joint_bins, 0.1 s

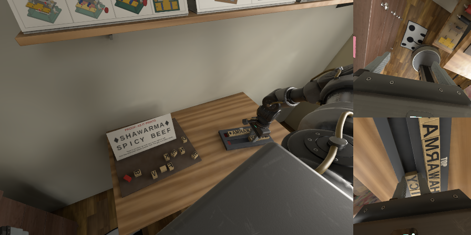R joints 73 83 -124 81 -39 5 -154, 278 -686 35, 0 0 -100, 90 -43 0, 29. L joints -59 141 26 128 -42 -5 163, 399 345 203, 0 0 -100, 0 -100 0, 110. Torso joints 849. Base. Head -35 47. Camera 116 -46 744, 56 -39 -73, -57 -82 0

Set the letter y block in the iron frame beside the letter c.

127 127 128 127 129 128 128 44 128 128 128 128 128 128 128 255 128 128 128 128 128 128
